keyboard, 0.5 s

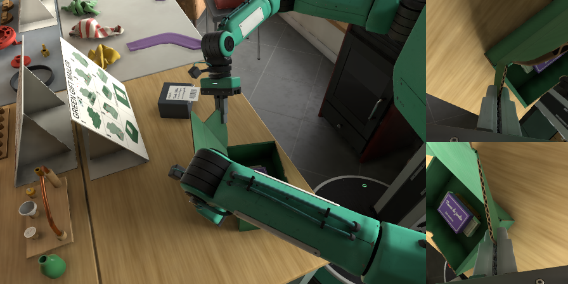R 7 636 617, 4 83 -56, -81 36 47, 2. L 26 610 320, 23 95 23, 57 -32 76, 2. Base. Camera 798, -2 77 64, 100 3 0

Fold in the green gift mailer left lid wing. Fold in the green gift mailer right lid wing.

R> d43 r3 s27 i11 e34 j13 x2 L> d30 r4 w25 k12 q31 j9 x2
